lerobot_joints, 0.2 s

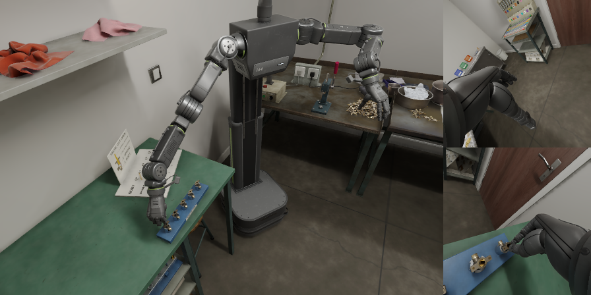R joints 26 49 7 27 61 -41 -36, 447 -683 85, -1 1 -100, 91 -41 -1, 0, tips 13 31 105, 14 43 106, 6 36 61, -9 34 54, -18 33 49. L joints 80 61 -87 118 50 -69 65, 523 220 316, 0 0 -100, -100 0 0, 81, tips 13 10 103, 18 -89 104, 3 -90 105, -11 -90 102, -24 -88 86. Torso joints 930. Base. Camera 1047 -675 880, -71 30 -64, 44 90 -6
{"right_j1.pos": 26.2, "right_j2.pos": 48.5, "right_j3.pos": 6.7, "right_j4.pos": 26.7, "right_j5.pos": 61.5, "right_j6.pos": -40.7, "right_j7.pos": -35.8, "right_grip.pos": 0, "right_thumb_x.pos": 12.5, "right_thumb_y.pos": 30.9, "right_thumb_z.pos": 104.7, "right_index_x.pos": 14.0, "right_index_y.pos": 43.4, "right_index_z.pos": 105.6, "right_middle_x.pos": 5.5, "right_middle_y.pos": 36.2, "right_middle_z.pos": 61.1, "right_ring_x.pos": -8.6, "right_ring_y.pos": 33.8, "right_ring_z.pos": 54.3, "right_little_x.pos": -18.3, "right_little_y.pos": 32.7, "right_little_z.pos": 49.0, "left_j1.pos": 79.9, "left_j2.pos": 60.7, "left_j3.pos": -87.0, "left_j4.pos": 118.2, "left_j5.pos": 50.0, "left_j6.pos": -68.8, "left_j7.pos": 64.6, "left_grip.pos": 100, "left_thumb_x.pos": 12.6, "left_thumb_y.pos": 10.3, "left_thumb_z.pos": 103.3, "left_index_x.pos": 17.7, "left_index_y.pos": -89.0, "left_index_z.pos": 104.3, "left_middle_x.pos": 3.3, "left_middle_y.pos": -89.5, "left_middle_z.pos": 105.3, "left_ring_x.pos": -10.5, "left_ring_y.pos": -90.1, "left_ring_z.pos": 102.1, "left_little_x.pos": -23.7, "left_little_y.pos": -87.9, "left_little_z.pos": 85.7, "t1.pos": 930.3, "forward.pos": 0.0, "left.pos": 0.0, "turn_left.pos": 0.0}

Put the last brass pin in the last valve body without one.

{"right_j1.pos": 20.6, "right_j2.pos": 48.2, "right_j3.pos": 4.6, "right_j4.pos": 35.3, "right_j5.pos": 50.7, "right_j6.pos": -37.9, "right_j7.pos": -10.6, "right_grip.pos": 0, "right_thumb_x.pos": 12.4, "right_thumb_y.pos": 33.8, "right_thumb_z.pos": 103.9, "right_index_x.pos": 14.2, "right_index_y.pos": 41.9, "right_index_z.pos": 105.6, "right_middle_x.pos": 5.5, "right_middle_y.pos": 36.2, "right_middle_z.pos": 61.0, "right_ring_x.pos": -8.6, "right_ring_y.pos": 33.8, "right_ring_z.pos": 54.2, "right_little_x.pos": -18.0, "right_little_y.pos": 32.7, "right_little_z.pos": 48.9, "left_j1.pos": 79.9, "left_j2.pos": 60.6, "left_j3.pos": -87.0, "left_j4.pos": 118.0, "left_j5.pos": 50.0, "left_j6.pos": -68.7, "left_j7.pos": 64.6, "left_grip.pos": 100, "left_thumb_x.pos": 12.6, "left_thumb_y.pos": 10.3, "left_thumb_z.pos": 103.3, "left_index_x.pos": 17.7, "left_index_y.pos": -89.0, "left_index_z.pos": 104.3, "left_middle_x.pos": 3.3, "left_middle_y.pos": -89.5, "left_middle_z.pos": 105.3, "left_ring_x.pos": -10.5, "left_ring_y.pos": -90.1, "left_ring_z.pos": 102.1, "left_little_x.pos": -23.7, "left_little_y.pos": -87.9, "left_little_z.pos": 85.7, "t1.pos": 930.3, "forward.pos": -0.1, "left.pos": 0.1, "turn_left.pos": 0.0}
